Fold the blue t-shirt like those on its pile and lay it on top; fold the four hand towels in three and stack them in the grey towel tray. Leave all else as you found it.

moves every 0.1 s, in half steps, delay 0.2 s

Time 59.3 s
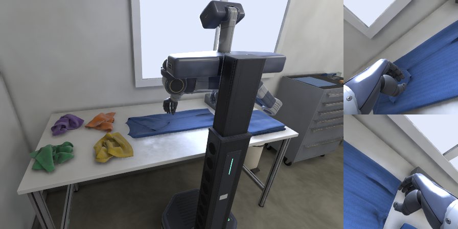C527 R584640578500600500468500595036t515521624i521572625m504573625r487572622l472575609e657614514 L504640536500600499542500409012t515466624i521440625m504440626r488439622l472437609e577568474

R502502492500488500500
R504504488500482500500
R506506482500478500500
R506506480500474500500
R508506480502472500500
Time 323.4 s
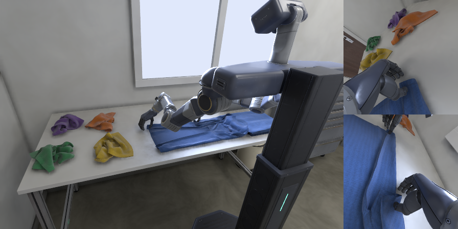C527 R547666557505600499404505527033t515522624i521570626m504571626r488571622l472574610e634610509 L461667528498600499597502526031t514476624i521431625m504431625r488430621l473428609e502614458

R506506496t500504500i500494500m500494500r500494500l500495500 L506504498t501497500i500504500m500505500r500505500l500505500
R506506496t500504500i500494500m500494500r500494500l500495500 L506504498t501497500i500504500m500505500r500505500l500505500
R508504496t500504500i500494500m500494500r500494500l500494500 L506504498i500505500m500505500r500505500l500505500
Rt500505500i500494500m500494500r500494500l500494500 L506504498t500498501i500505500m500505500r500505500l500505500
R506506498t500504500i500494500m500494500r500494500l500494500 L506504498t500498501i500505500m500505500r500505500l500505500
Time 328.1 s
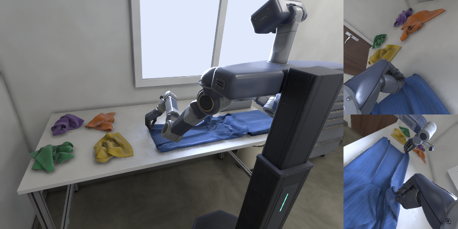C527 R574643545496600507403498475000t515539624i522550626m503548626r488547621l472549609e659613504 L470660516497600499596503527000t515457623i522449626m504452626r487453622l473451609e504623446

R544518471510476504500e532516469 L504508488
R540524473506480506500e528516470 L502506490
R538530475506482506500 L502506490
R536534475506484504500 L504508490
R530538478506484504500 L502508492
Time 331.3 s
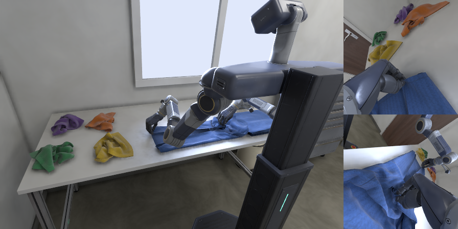C527 R593659533482597518419496442000t515539624i522551626m503548626r488547621l472549609e669624484 L471664512497600500596503527000t515456623i522449626m503452626r487453622l473451609e505627442

R480466508496506494500
R476460514494508494500
R472456518492510494500
R470454520492510492500e483464552
R468458525492512492500e481462552
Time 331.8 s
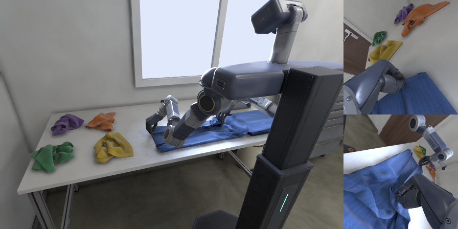C527 R588650536488598514415497448000t515539624i522550626m503548626r488547621l472549609e667619494 L471664512497600500596503527000t515456623i522449626m503452626r487453622l473451609e505627442

R468460529492514494500e475464548
R469462535492514494500e469464547
R467462539492514494500e465460545
R467468543490514496500e463460543
R469472545490514496500
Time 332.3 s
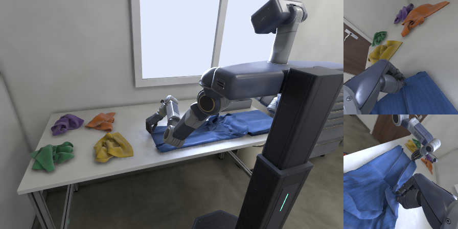C527 R579640545497600506409499459000t515539624i522550626m503548626r488547621l472549609e659608507 L471664512497600500596503527000t515456623i522449626m503452626r487453622l473451609e505627442

R471478546494516496500
R471486546496516496500
R471490550498514498500
R471492554500514500500
R473494552502514500500
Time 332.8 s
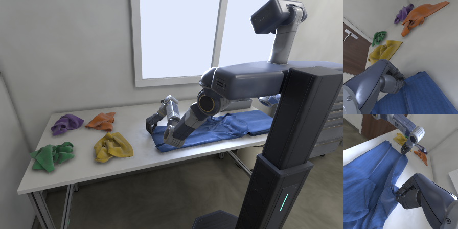C527 R570635558500600499404500472000t515539624i522550626m503548626r488547621l472549609e648599516 L471664512497600500596503527000t515456623i522449626m503452626r487453622l473451609e505627442

R475498548502514500500
R483506540502510500500
R488514530502506500500
R494524518500504500500
R498526510
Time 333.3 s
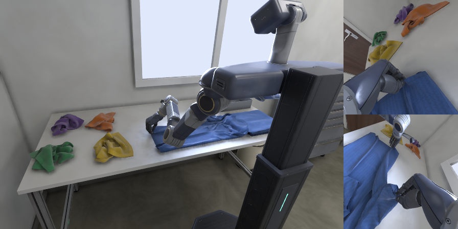C527 R564636571501600499402500483000t515539624i522550626m503548626r488547621l472549609e637593519 L471665512497600500596503527000t515456623i522449626m503452626r487453622l473451609e505627442

R500516504
hold
hold
R502498498502500500500
hold
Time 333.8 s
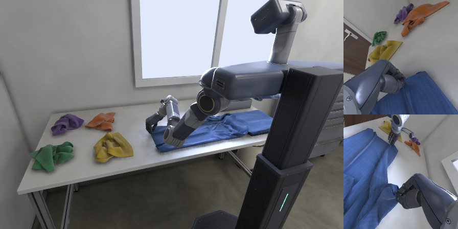C527 R564640573500600499401500483000t515539624i522550626m503548626r488547621l472549609e634593519 L471665512497600500596503527000t515456623i522449626m503452626r487453622l473451609e505627442

hold
hold
R500490496500502502500
R500480498500504504500
R500470502500508504500e508488504
R498464504500510506500e508486506
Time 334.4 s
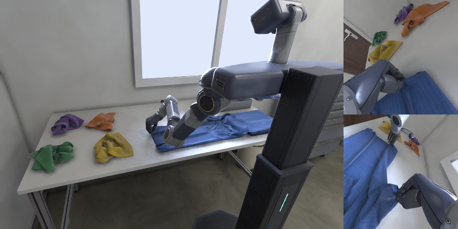C527 R563638573499600500401499485000t515539624i522550626m503548626r488547621l472549609e636593519 L471665512497600500596503527000t515456623i522449626m503452626r487453622l473451609e505627442

R496464508500512506500
R492466512500514506500
R490470520500518510500
R490476524500520512500
R492492522500516510500
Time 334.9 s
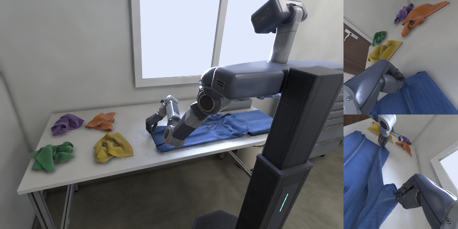C527 R561629576493600500400493498000t515539624i522551626m503548626r488547621l472549609e638591520 L471665512497600500596503527000t515456623i522449626m503452626r487453622l473451609e506626442

R494508520500510506500
R494524516502506506500
R496532512502504504500
R498534508500504504500
R500528506
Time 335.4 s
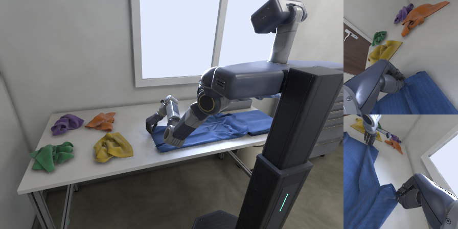C527 R559632582486599501401486507000t515539624i522551626m503548626r488547621l472549609e635592519 L471665512497600500596503527000t515456623i522449626m503452626r487453622l473451609e506626442

R500516500
hold
hold
hold
hold
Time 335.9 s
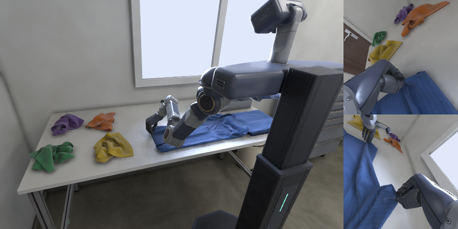C527 R559637583485599501401485508000t515539624i522551626m503548626r488547621l472549609e634593519 L471664512497600500596503527000t515456623i522449626m503452626r487453622l473451609e506626442

hold
R506492488500498500500
R510488478500494498500
R513486466500490494500
R515484458500488494500e528504500
R517486452500484494500
R521490448500484492500
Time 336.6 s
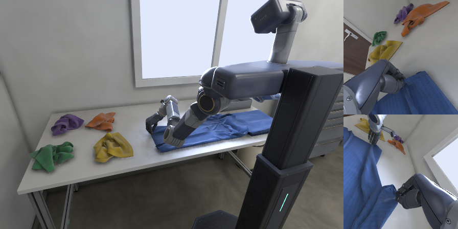C527 R561634577488599501401488501000t515539624i522551626m503548626r488547621l472549609e639595518 L471665512497600500596503527000t515456623i522449626m503452626r487453622l473451609e505627442

R521496448504484494500
R521504446506486496500
R523508446508486496500
R523514448510486496500
R521518448510486496500e534522479
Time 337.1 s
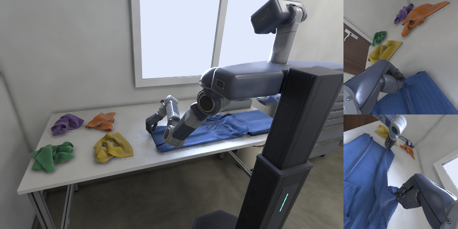C527 R567634563493600504401494487000t515539624i522551626m503548626r488547621l472549609e649601515 L471664512497600500596503527000t515456623i522449626m503452626r487453622l473451609e505627442

R521520450510488496500
R521526454510488498500
R521530456508490502500
R519534458508490502500
R517538460508490502500
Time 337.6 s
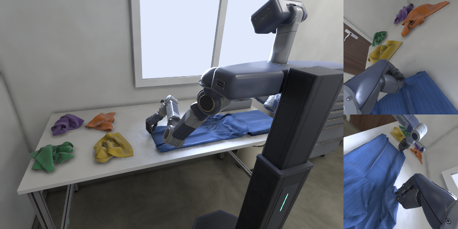C527 R573641550494599513403498475000t515539624i522551626m503548626r488547621l472549609e658610507 L471664512497600500596503527000t515456623i522449626m503452626r487453622l473451609e505627442

R517542464508490502500
R515542468508492502500
R512542472506492502500
R512540478506494502500
R508534484504496502500
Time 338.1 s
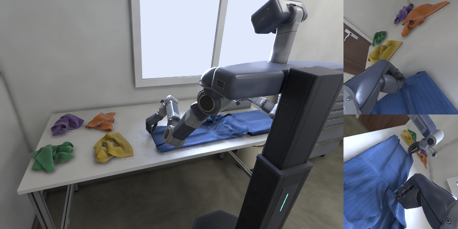C527 R577652542491598520406498467000t515539624i522551626m503548626r488547621l472549609e663619496 L471664512497600500596503527000t515456623i522449626m503452626r487453622l473451609e505627442

R506526490504496502500e506508486
R504514494
hold
hold
hold
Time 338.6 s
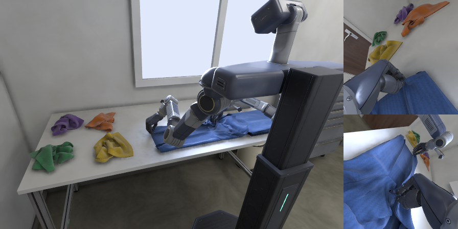C527 R578658540489597523407498464000t515539624i522551626m503548626r488547621l472549609e664622491 L471664512497600500596503527000t515456623i522449626m503452626r487453622l473451609e505626442

hold
R506500496498500500500
R514502492498500498500
R516504492498500498500
R516504492496500498500
R516504490
R516504492496500498500
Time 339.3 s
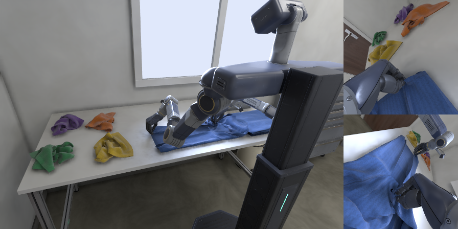C527 R581659538490597520407498464000t515539624i522551626m503548626r488547621l472549609e666623490 L471664512497600500596503527000t515456623i522449626m503452626r487453622l473451609e505627442

R516504492
R514502492498498498500
R508502494
R504500498498500500500
hold
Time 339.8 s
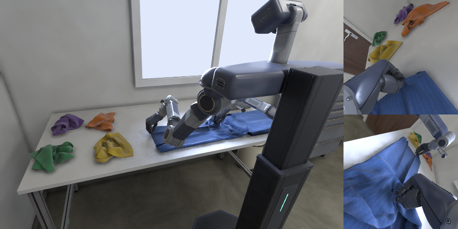C527 R585660537491598518407498464000t515539624i522551626m503548626r488547621l472549609e667623488 L471664512497600500596503527000t515456623i522449626m503452626r487453622l473451609e505627442

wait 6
Lt506463477
Rt505533483i497481491m502493495r499504501l499504501 Lt504471484i498517492m501507495r500496500l498496501
Rt502509495i499502499m501509499r499512501l498513502 Lt501495497i499500498m501491500r499486501l498490501
Rt500487500i499516500m500523502r499524502l499520501 Lt500518502i501485501m500477502r499478500l499478500
Rt500481501i499519499m500517500r500517500l501519499 Lt501525502i501481500m501479501r500481500
